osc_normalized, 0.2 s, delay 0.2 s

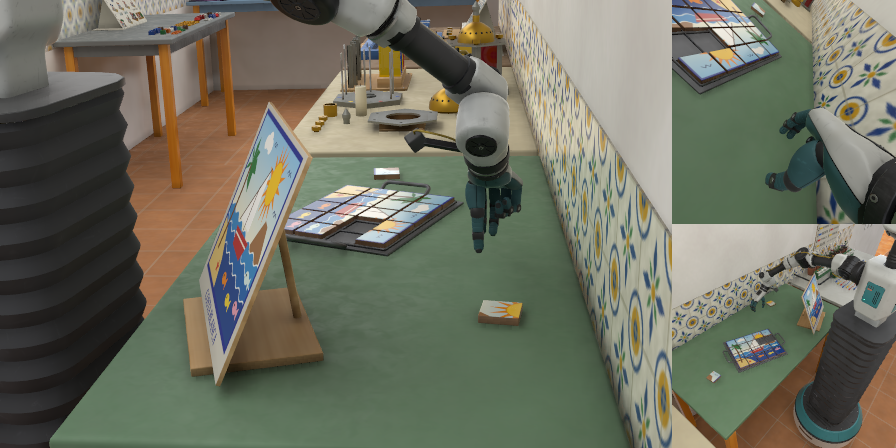R 183 -710 863, 1 0 -100, 100 -2 1, 64, tips 15 7 125, 24 86 125, 7 86 125, -10 40 66, -21 39 59. Base. Camera -1213 -913 1341, 91 29 -31, 29 -96 -4

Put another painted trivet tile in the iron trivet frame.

[-0.005, 0.000, 0.000, 0.000, 0.000, 0.000, -0.34, 0.000, 0.000, 0.000, 0.000, 0.000, 0.000, 0.000, 0.000, 0.000, 0.000, 0.000, 0.000, 0.000, 0.000, 0.000, -0.264, -0.068, 0.011]
